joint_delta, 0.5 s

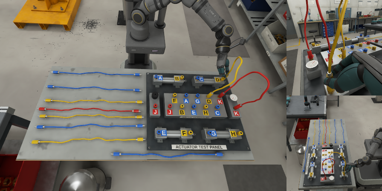R joints -70 43 -17 71 -54 48 152, 496 457 918, 53 52 -68, 71 -70 2, 1, tips 16 30 104, 14 50 105, 6 37 53. Torso joints 429. Base. Camera 907 -13 1482, -44 5 -89, 0 100 5

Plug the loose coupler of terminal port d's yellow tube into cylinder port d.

R502507503496504500499499t499507498i501493498m500501500 B500500500
